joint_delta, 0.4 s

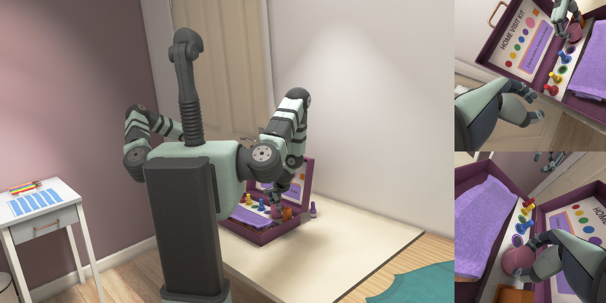R joints 125 16 -3 132 -25 34 -57, 407 -170 71, 3 0 -100, 85 52 3, 39, tips 12 7 104, 20 60 105, 5 59 105, -8 36 47. L joints 121 29 39 103 14 -9 -72, 520 83 153, 1 0 -100, -51 86 -1, 24, tips 13 -21 104, 20 -58 105, 5 -58 105, -9 -34 56. Torso joints 756. Base. Camera -1027 -455 798, 91 30 -30, 27 -96 -11

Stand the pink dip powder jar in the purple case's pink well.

R486498504484501498503485t501519497i499491499m500490496r500500500 L500500500500500500500499t500500500i500500500m500500500r500500500 B500500500
